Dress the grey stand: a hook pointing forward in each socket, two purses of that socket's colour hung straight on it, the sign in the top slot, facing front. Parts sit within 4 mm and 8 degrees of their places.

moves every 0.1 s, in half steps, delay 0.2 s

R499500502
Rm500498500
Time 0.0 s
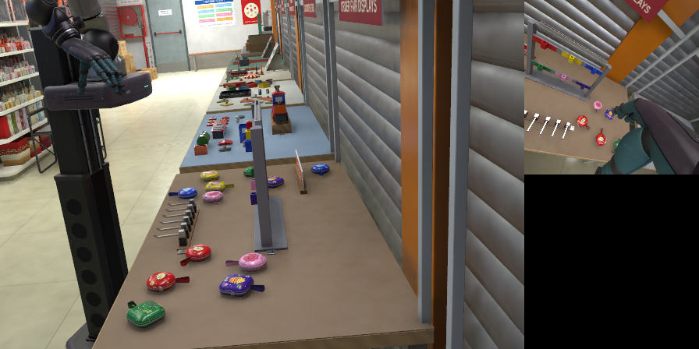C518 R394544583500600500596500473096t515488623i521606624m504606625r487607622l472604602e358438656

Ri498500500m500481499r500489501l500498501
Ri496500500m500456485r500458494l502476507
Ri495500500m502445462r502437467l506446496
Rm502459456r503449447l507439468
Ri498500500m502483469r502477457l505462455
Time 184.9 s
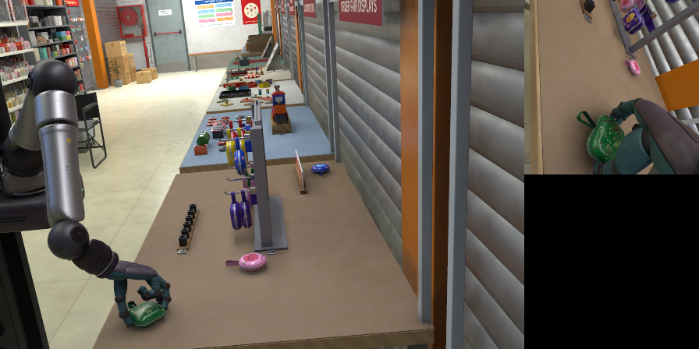C518 R425653497519597482571500570068t515505624i524588626m506588626r490540566l478539559e385532534

Rr500500497l501500497
R498496504t503534494i499482499m499481497r500500497
R501476512500502500500l500500498
R505454528500506500500t502532495i499483499m500482497r500500497l500500498e486458531
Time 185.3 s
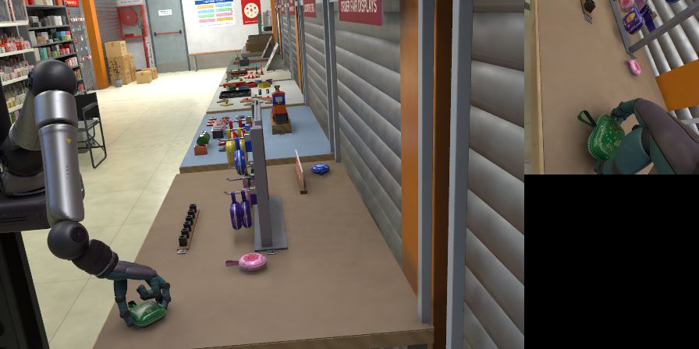C518 R425653497519597482571500570064t515508625i523588626m506588625r490540563l479539556e385532534

R515440565497522501500t502530495i499485499m500483497l500500498e480428561
R523440602496540500500t501529495m500484497r500501497l500501498
R527446632499562502500t501528496i499486499m500485497l500501498
R529454644506576501500t501526497i499487500m500486498r500501498
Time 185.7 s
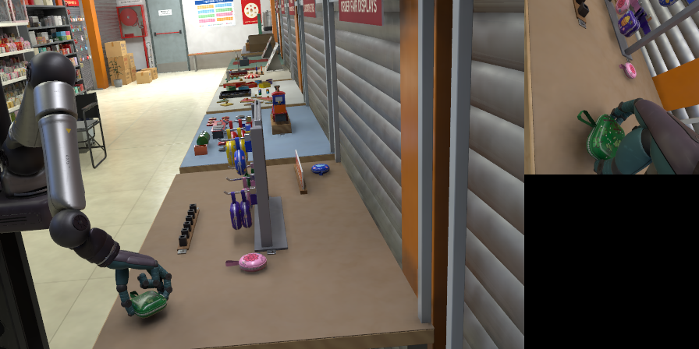C518 R427647501518597481574500567064t515508625i523587626m506587625r490540559l479540554e383525538

R524460644515582500500t501524497i500489499m500487498r500501498l500501499
R522466640524580500500t501523498i500490500l500501499
R521470638532578497500t501522498m500488499r500501499l500501499
R522474639539574491500t501521498i499490500r500502499
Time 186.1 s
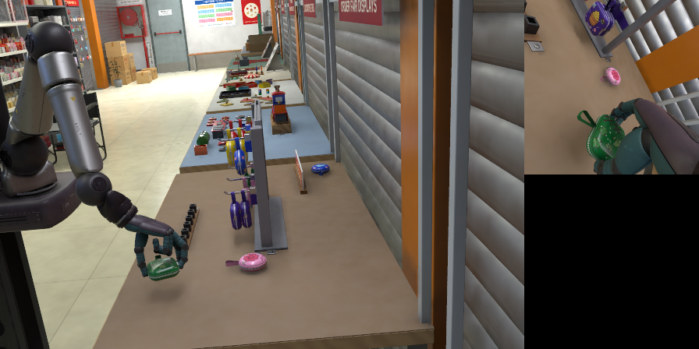C518 R432639525508597478595499531064t515508625i523587626m506587625r490541557l478541552e378510557

R522476640545572487500t501522498
R521478642549570482500t501523498i499489500m499487498
R518482643554568476500
R517484645557566470500
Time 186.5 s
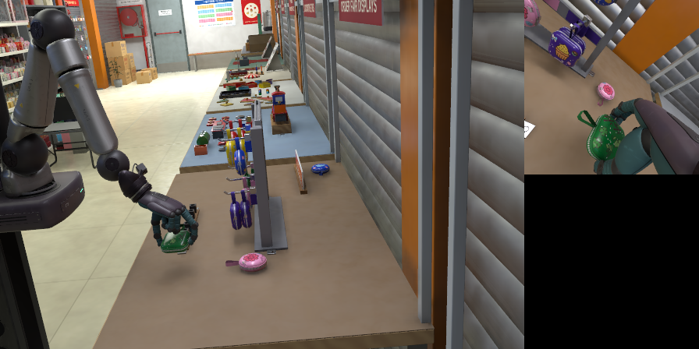C518 R436634550506600497599494485065t515508625i524587625m507587626r490543556l478542551e376504573

R515488646556564466500t501525497
R517492647555562463500t501526497i499488500m500487498e522520590
R514496648552560457500m500486498
R512500647549558454500
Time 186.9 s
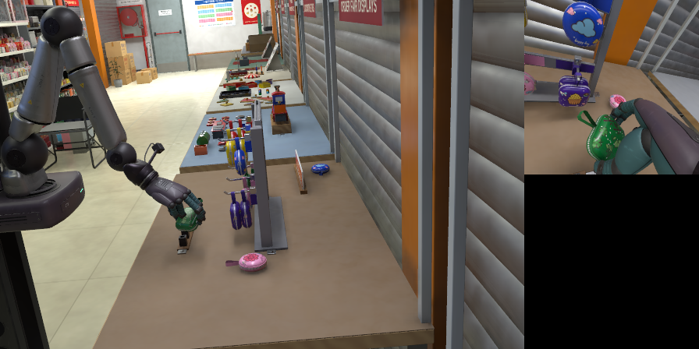C518 R441631577526593524583491444065t515507625i523587626m506587625r490543556l478542551e376504588

R509504648544558449500t501527496i499488499
R511508649539558445500
R512512653534560443500
R512516653529560443500
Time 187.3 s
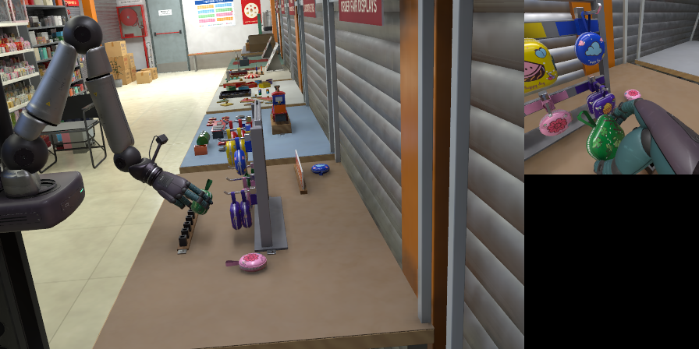C518 R445630604560572534555493417065t515507625i523587626m506587625r490543556l478542551e383511606

R513520650523556447500t501524498i500489500m500487498
R516522638518550453500t501521498i500490500m500488498
R523520613512536468500t501519498i500491500m500489498
R529516583506522481500t501518499i499492500m500490499
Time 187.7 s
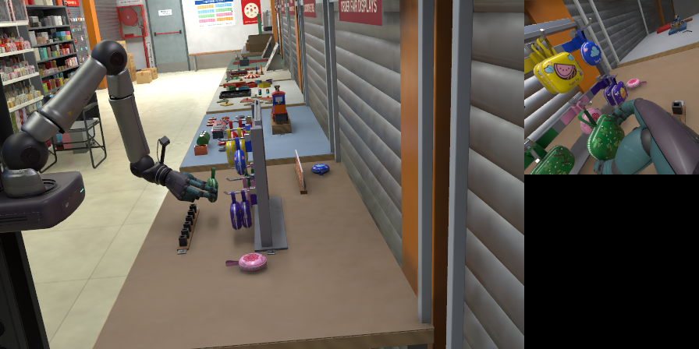C518 R449632631590541517520497402065t515508624i523587625m506587625r490543556l478542551e389529631

R524508545
hold
Rt501521498i500491500m500489498
Rt501524498i500490500m500488498
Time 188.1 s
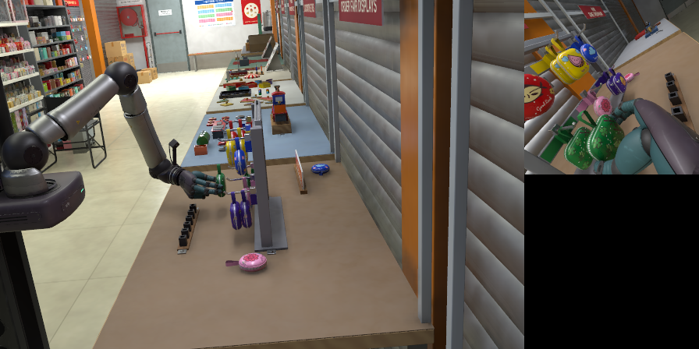C518 R454635648596526502503500400065t515507624i523587625m506587625r490543556l478542551e391544642

Ri499489500
hold
hold
R500498496
Rt501525497m499487498
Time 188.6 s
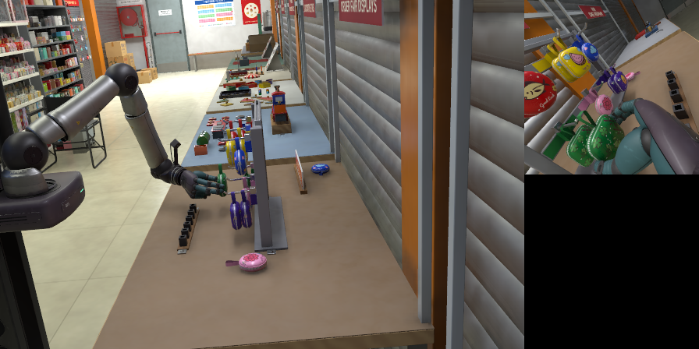C518 R455635648596526503503500400065t515507625i523587626m507587625r490543556l478542551e391544642

hold
hold
R505500498500502500500
R514500497
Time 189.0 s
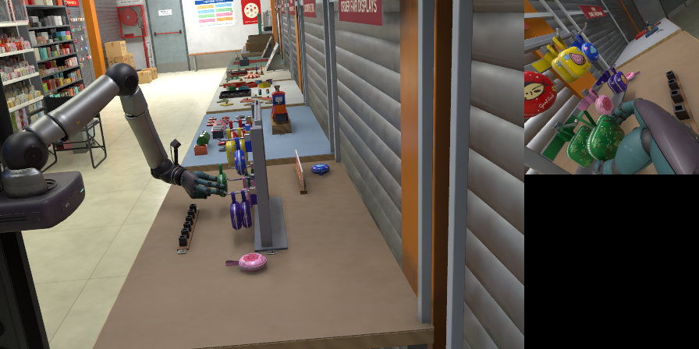C518 R455635648596526503503500400065t515507624i523587626m506587625r490543556l478542551e391544642

R525500498499502502500
R529500498t501524497
R531500498500500500500
R529500499
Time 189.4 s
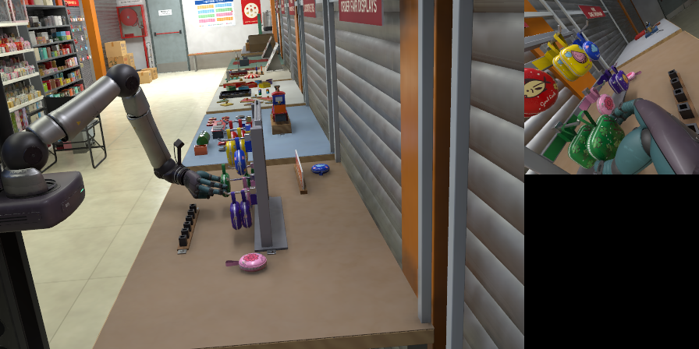C518 R458635648596527502502500400065t515507624i523587626m506587625r490543556l478542551e392545641

R527502499500500496500t501523498i500490500m500488498
R527506499500500496500
R525510498501500494500t501522498
R522512499501500494500
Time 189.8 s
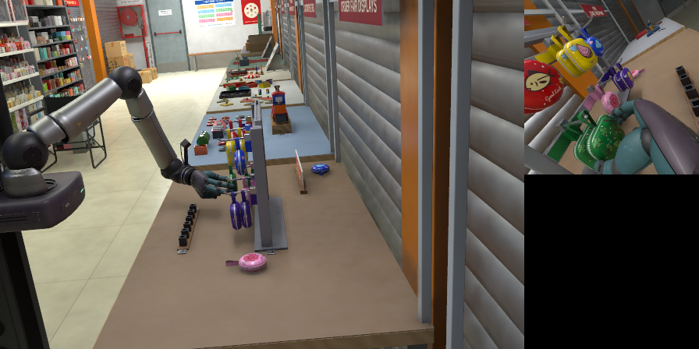C518 R463635648597526502502499400065t515507624i523587626m506587625r490543556l478542551e393547641

R513510499
R504506500
R500504500
R498502499t500517499i500493500m500491499
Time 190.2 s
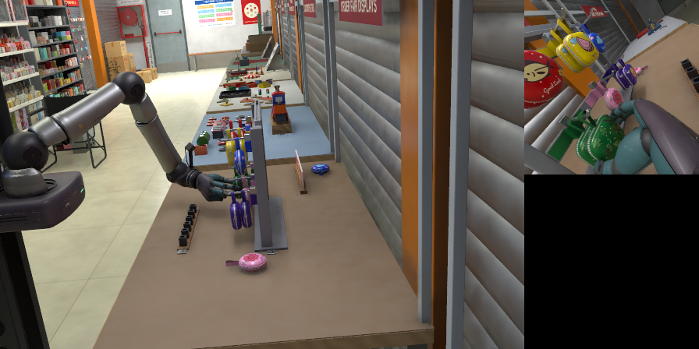C518 R467638648597523502502499400065t515507624i523587626m506587625r490543556l478542551e395551641

Rt500506500i500498500m500497500
Rt500499500i500501500m500501500
Rt500497500i500503500m500503500
Rt500495500i500505500m500505500
Rt500493500i500507500m500507500r500498504l501498504
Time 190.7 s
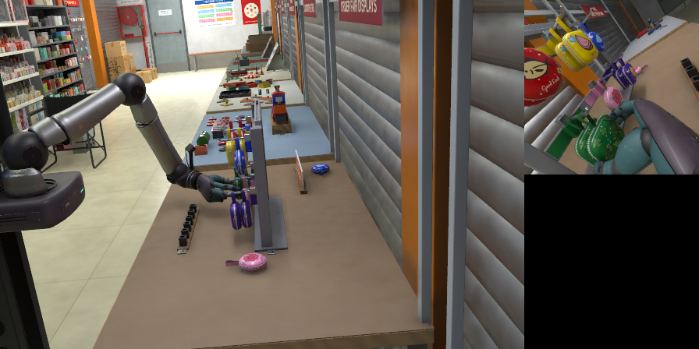C518 R467638648597523502502499400068t515505624i524588626m506588626r490543556l478542551e395552642

Rt500495500i500504500m500504500l500499503
Rt500498500i500501500r500498507l501498506
Rr500500504l500500503
Rr500500502l500500503
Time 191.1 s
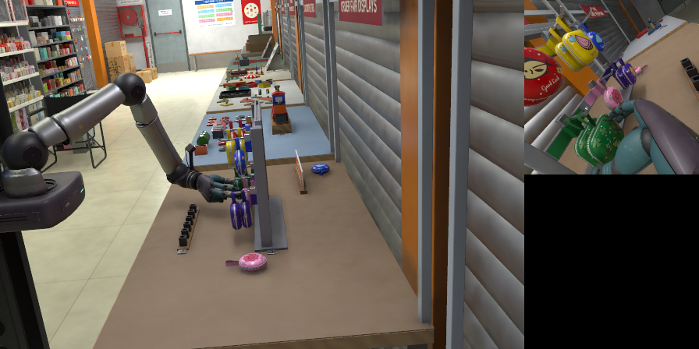C518 R467638648597523502502499400081t515499624i524595626m506594626r490541559l478540554e395552642

Rr500500502l500500502
hold
Rr500500502
Rr500500502l501500501
R495498498
R471496496r500499501
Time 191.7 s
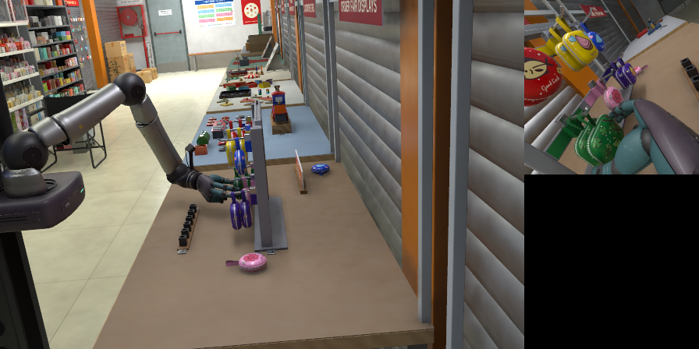C518 R467638648597523502502499400080t515499624i524594626m506594626r490541564l478540558e395552642

R446494489500498500500t500498500i500502500m500502500
R429490458499494506500
R428488420498486514500i500502500
R439482384495472531500
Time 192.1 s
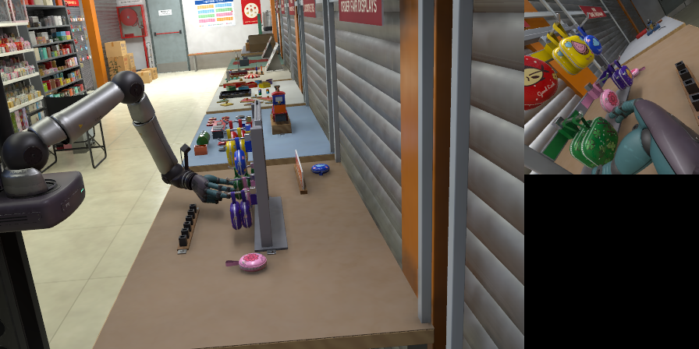C518 R462638647597523502503499400082t515498624i524595626m506595626r490540566l479540559e394550642

R451480363493456547500
R461480354486446557500
R466482354480440561500
R471484361472438560500
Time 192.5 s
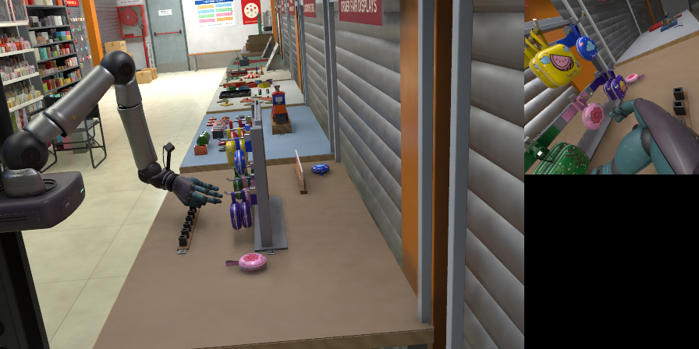C518 R452636628589542520522499403084t515497624i524596626m506596626r490540566l479540559e392535633

R477484368467438555500
R485486374459436548500
R490488378455434539500
R496490380449432528500
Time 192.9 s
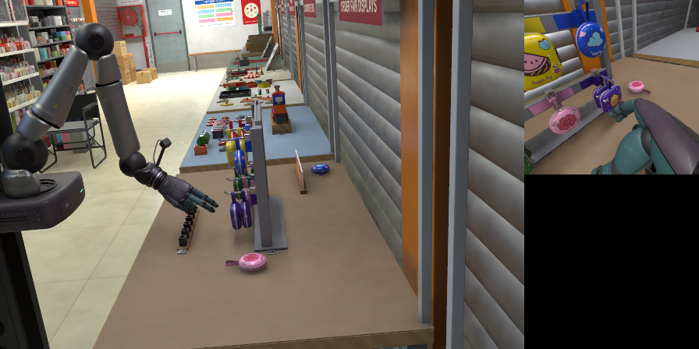C518 R446634605557573538557498418084t515497624i524596626m506596626r490540566l479540559e387515608

R501490383446432518500
R508492388445430506500
R512492392448428499500
R521496398452426494500
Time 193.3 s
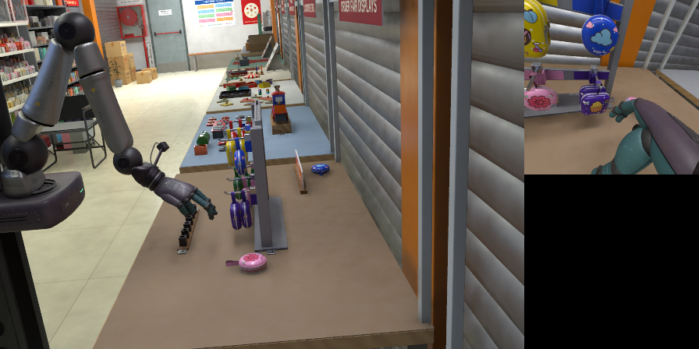C518 R445633584529591529586489450084t515497624i524596626m506596626r490540566l479540559e381507591

R527496403456426492500e519518427
R535500410460424491500e524524434
R541502417465422491500e531532439
R553504425467418495500
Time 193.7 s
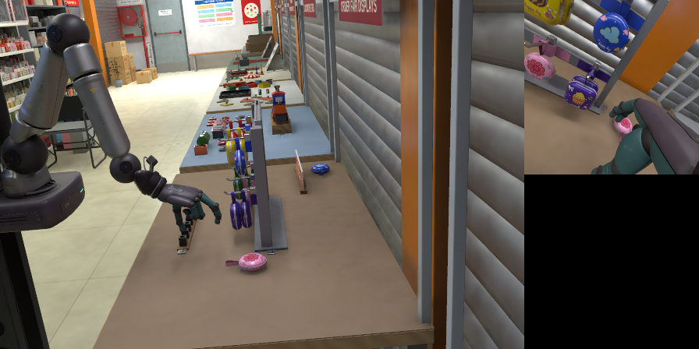C518 R449633565523597512597478497084t515497624i524596626m506596626r490540566l479540559e382508577

R563506431469416497500
R574510445469414502500
R582514457471416507500
R585518476473418512500
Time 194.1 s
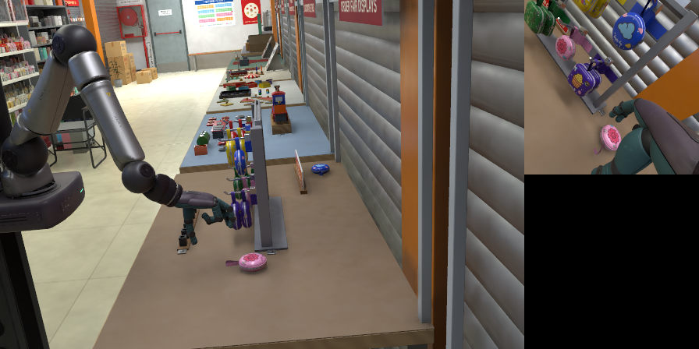C518 R459633552522597503585479548084t515497624i524596626m506596626r490540566l479540559e388515567

R584520489474424515500
R576526501480442511500
R566530505488462508500
R542522508494480504500
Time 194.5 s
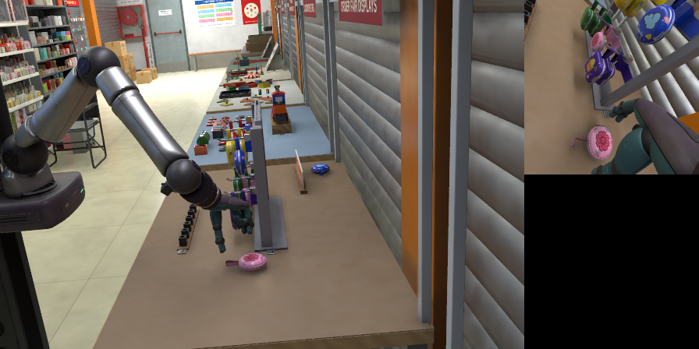C518 R474637547515599497552495585084t515497624i524596626m506596626r490540566l479540559e401528565

R520510504
hold
hold
hold
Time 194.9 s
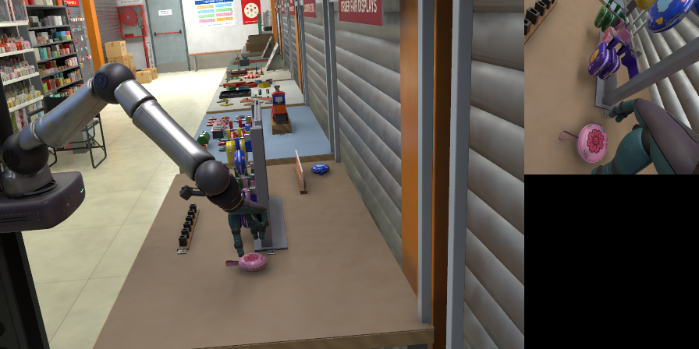C518 R481641547512599495541500591084t515497624i524596626m506596626r490540566l479540559e408538565

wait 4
R499524502
R498548504
R498566504
R499560502t500506500i500495500m500495500
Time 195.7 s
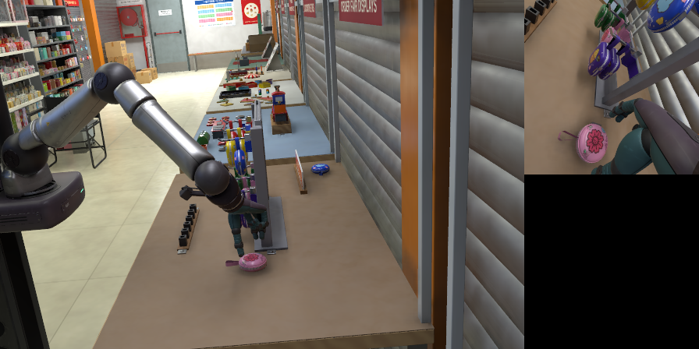C518 R481642548513599494541500591084t515497624i524596626m506596626r490540566l479540559e409539565

R497542501t500512500i500489500m500489500
Rt500511500i500489500m500489500
R498506499t500504500i500499500m500498500
Rt501514500i500495500m500494499r500501498l500500499
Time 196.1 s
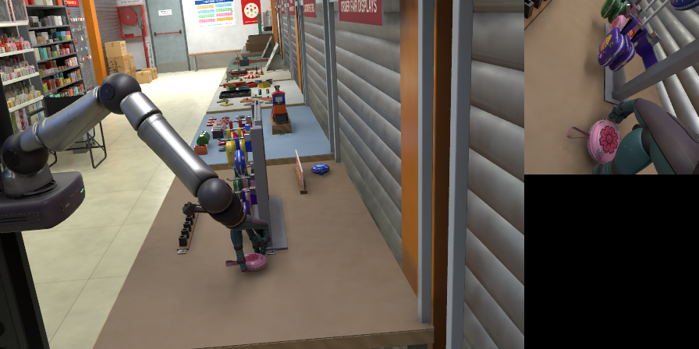C518 R481652548513599494541500591073t515503625i524591626m506591626r490540566l479540559e411545564

Rt501528497i499488500m500488498r500500497l500500497
Rt502534494i499483499m500483497
Rt502532494r500500497
R497494503t502529495m500483497r500500497l501501498
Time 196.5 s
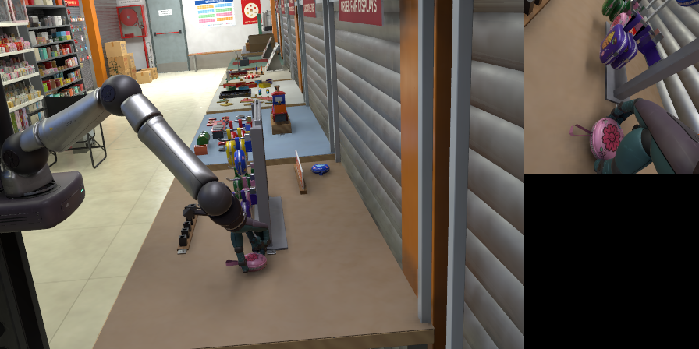C518 R481653548513599494541500591063t515509625i524587626m506587625r491540564l479540558e412545563

R489474504500504500500t502525496i498485499m500484497l501501498
R478452506502510501500t501521497i499488499m500487498r499500497l500501498
R458442510510532502500t501518498i499490500m500489499l500500498
R441444516515554505500t501516499i499492500m500491499r500501497l500500498
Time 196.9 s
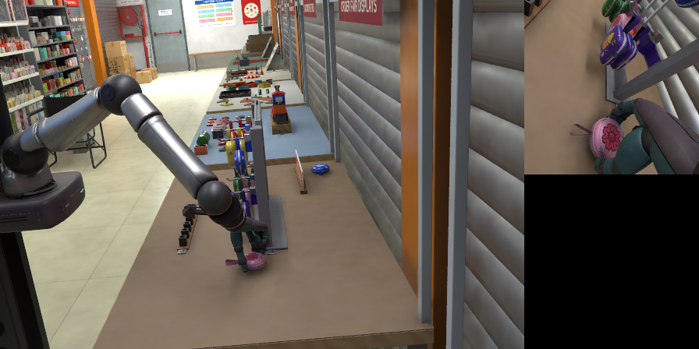C518 R481652548513599494542500591062t515510625i524586626m506587625r491540561l479540555e411544564

R433454523522572505500t501513499i499494500m500493499l500500498
R433462529525578507500t501512499r500501498e440416513
R433468534527582508500r499501499l500501499
R436472537528582510500t500515499i499493500m500492499r499501499l500501499
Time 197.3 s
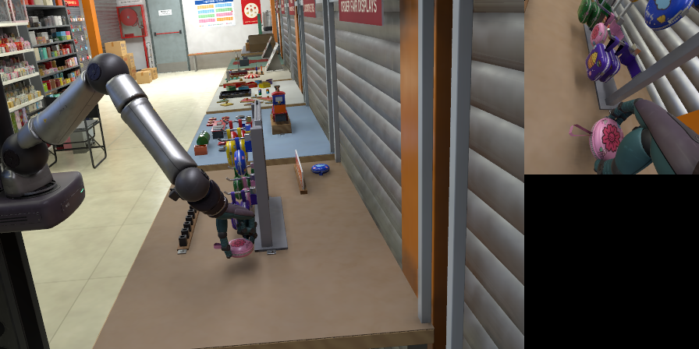C518 R472643551510600499565494576063t515508625i524586626m506586625r490541558l479541552e404530567

R438474543530582511500t500516499r500502499
R442478549533580510500
R446480553534580508500
R449484556536580507500
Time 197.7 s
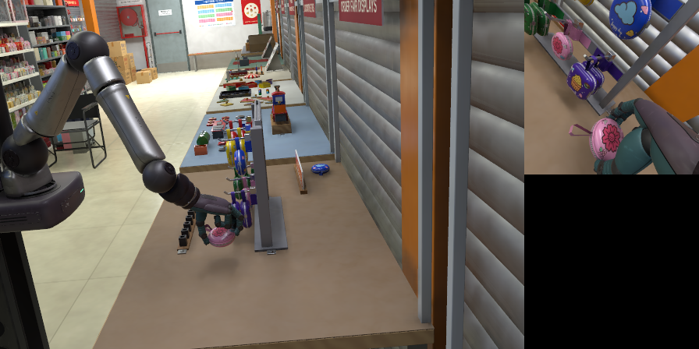C518 R461637558508599512594489533063t515508624i524586626m506586625r490542556l478542551e393518570

R454486561539578506500
R457488564541578505500
R464492567544576500500
R468494569545576496500
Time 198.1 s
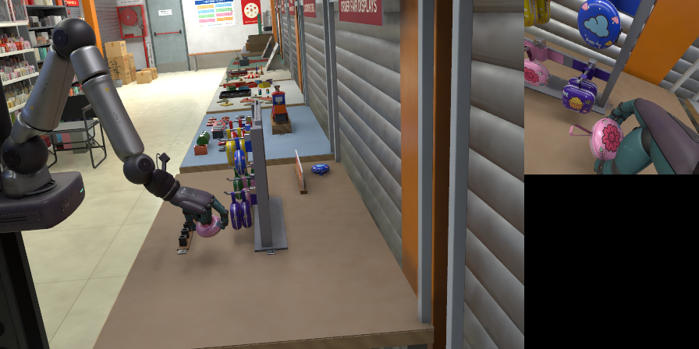C518 R453634568513595529598491483063t515508624i524586626m506586625r490543556l478542551e385510576

R474498569548574490500
R480500572548572484500
R483502573549570478500e521522581
R487504575547568472500e530534587
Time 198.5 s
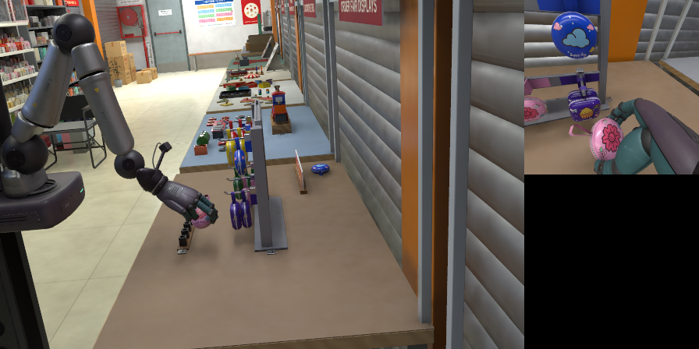C518 R448633582532584544580501439063t515508624i524586626m506586625r490543556l478542551e383508586

R491506575545568467500
R498508575543566462500
R504510576541566457500
R508512578538564453500
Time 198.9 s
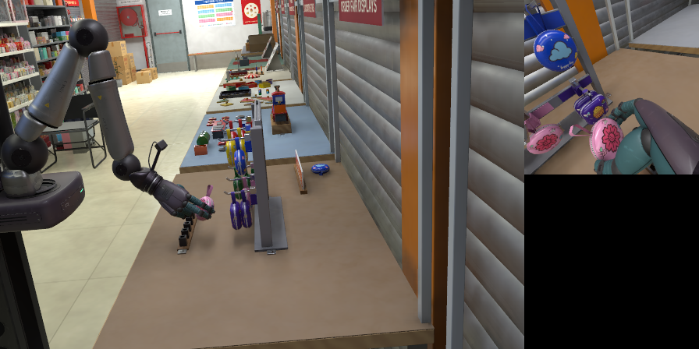C518 R447633595563563546549513414063t515508624i524586626m506586625r490543556l478542551e387513601

R513514575534562452500
R517514571530556456500
R526512561523544467500
R530510550515530476500
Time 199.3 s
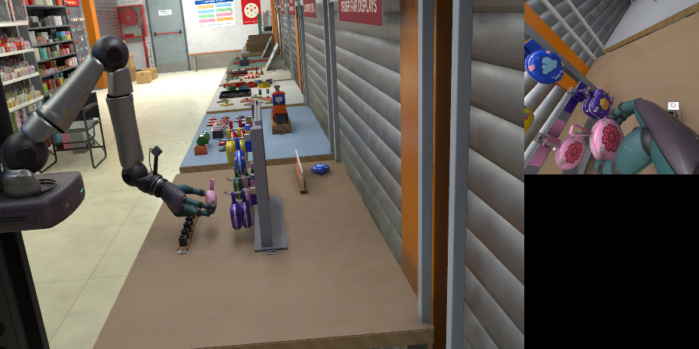C518 R450634609591532527519525405063t515508624i524586626m506586625r490543556l478542551e395526617

R524506530508516486500
hold
R502498501
hold
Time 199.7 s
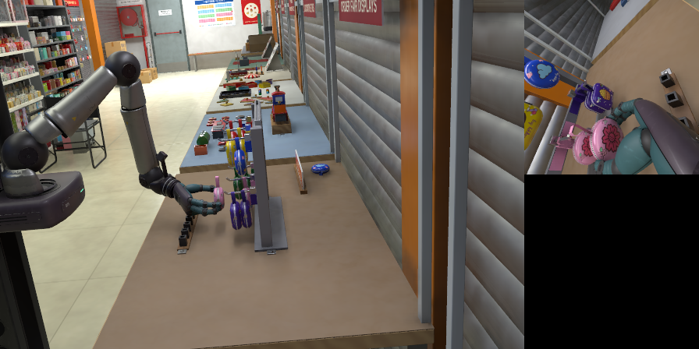C518 R455635618599514508503534406063t515508624i524586626m506586625r490543556l478542551e398536626

hold
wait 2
R500498496
hold
hold
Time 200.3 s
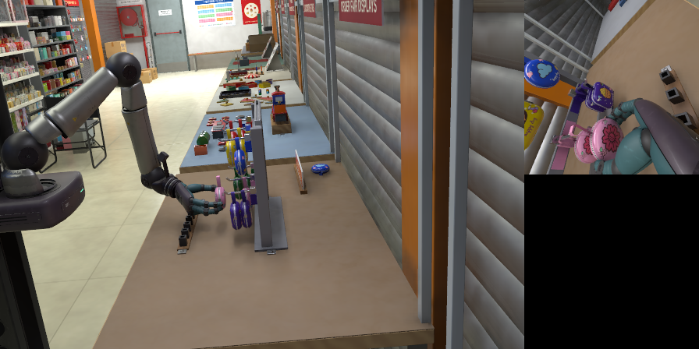C518 R456635618599513508503534406063t515508624i524586626m506586625r490543556l478542551e398536626

hold
R507500499
R515500500
R524500500
R527498499
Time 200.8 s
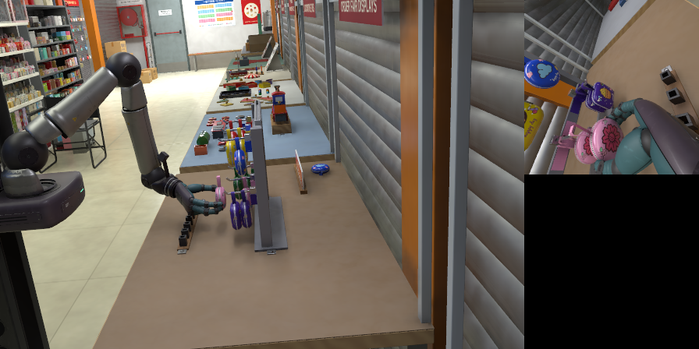C518 R456635618599513508503534406063t515508624i524586626m506586625r490543556l478542551e398536626

R529498499
R529500499498500499500
R527504499499500497500
R524508500500500496500
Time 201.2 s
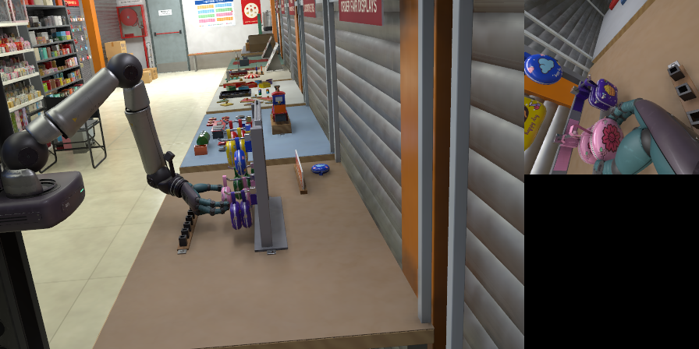C518 R461635618599513508503534406063t515508624i524586626m506586625r490543556l478542551e399537625

R522510499501500494500
R520512498501500494500
R514508497
R505506498
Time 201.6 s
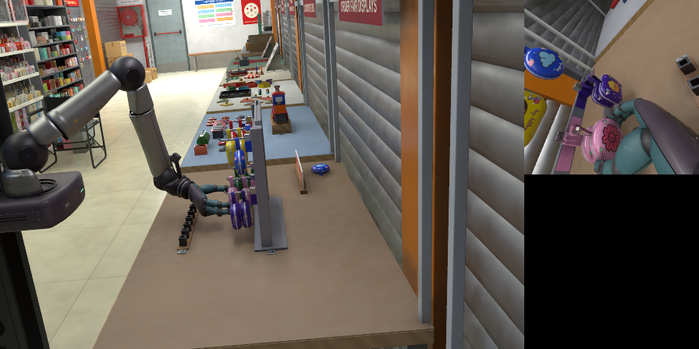C518 R466636618599511508504533406063t515508624i524586626m506586625r490543556l478542551e401539625

R501502498
R498502499t500512500i499495500m500494500
R498502499t500504500i500498500m500498500
Rt500499500i500501500m500501500
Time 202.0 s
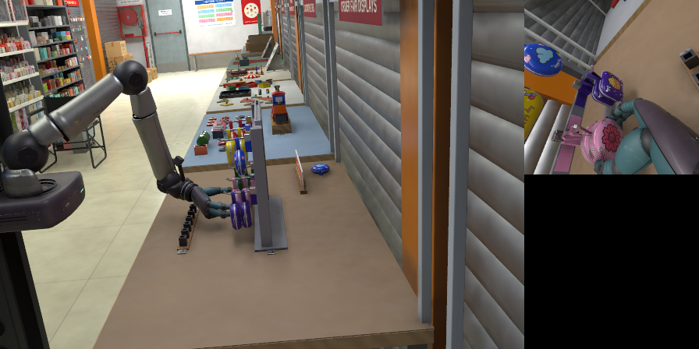C518 R468638618599509508504533406063t515508624i524586626m506586625r490543556l478542551e402542625

Rt500497500i500503500m500503500
Rt500495500i500505500m500505500
Rt500492500i500508500m500507500r500498504l500498504
Rt500494500i500504500m500505500r500499504l500499503
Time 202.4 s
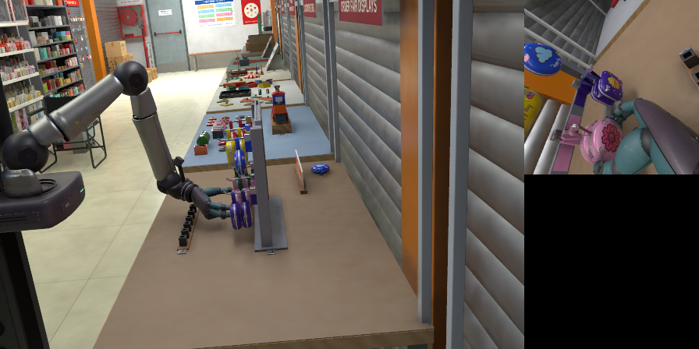C518 R468638618599509508504533406068t515506624i524589626m506589626r490543556l478542551e402542626

Rt500497500r500498507l501498506
hold
R499498497r500500503l500500503
Rr500500502l500500502
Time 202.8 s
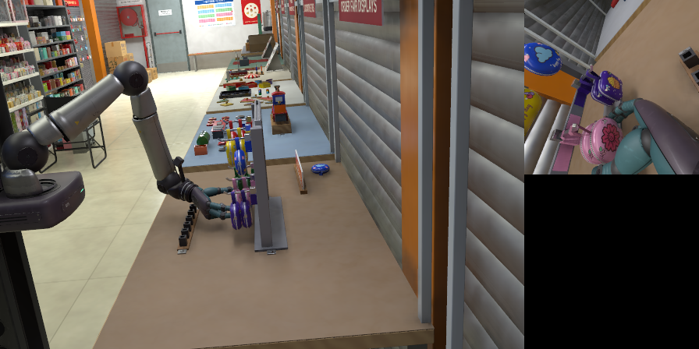C518 R468638618599509508504533406080t515499624i524594626m506594626r490541562l479539556e402542626

Rr500500502l500500502
hold
Rr500500501
R495498498
R473496497
R450492500t500498500i500503500m500502500
R436476516
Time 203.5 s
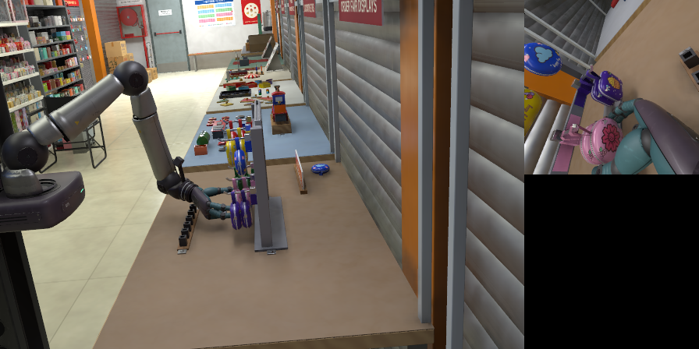C518 R468638618599509508504533406080t515499624i524593626m506594626r490541565l478539559e402542625

R433456534
R426436555
R417426566
R407422573
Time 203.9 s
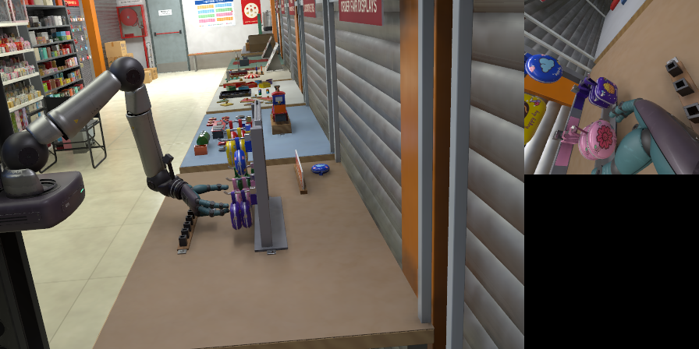C518 R458635621599509508504533406084t515497624i524596626m506596626r490541566l478539559e399538627

R403422573
R399424571
R397428571
R399438565501500498500
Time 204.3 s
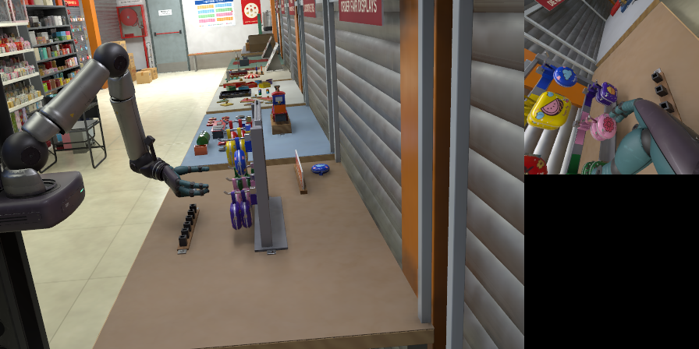C518 R443622633599510508504534406084t515497624i524596626m506596626r490541566l478539559e388527629

R409448558
R425468546
R444484534
R465496520
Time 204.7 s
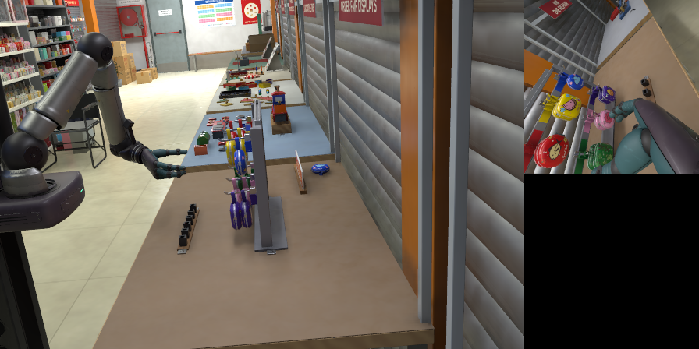C518 R425610645599509508504534406084t515497624i524596626m506596626r490541566l478539559e378520631

R483498508
hold
hold
hold
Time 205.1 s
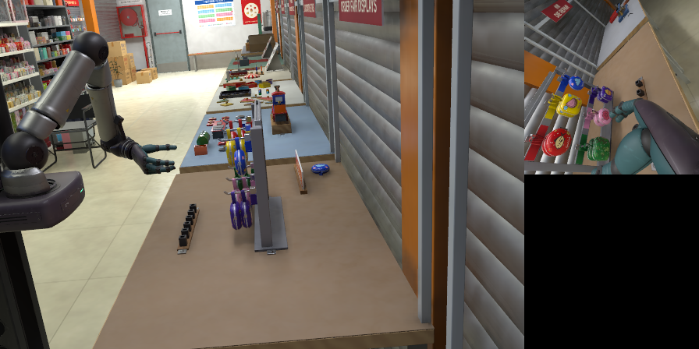C518 R418608650599509508504533406084t515497624i524596626m506596626r490541566l478539559e375520634

B501502500
B506508500
B512517500
B518526500
B524534500
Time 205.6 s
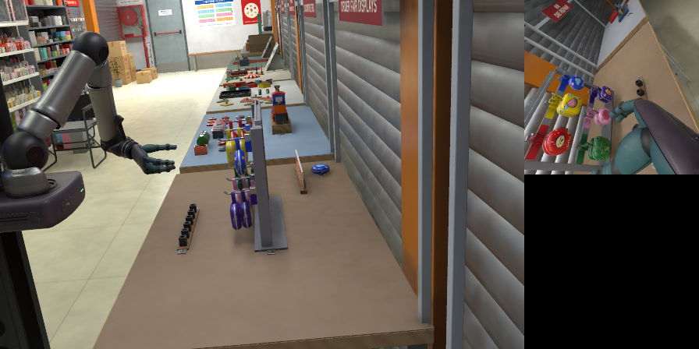C518 R418608651599509508504534406084t515497624i524596626m506596626r490541566l478539559e375520635

B529540500
B533546500
B536550500
B538553500
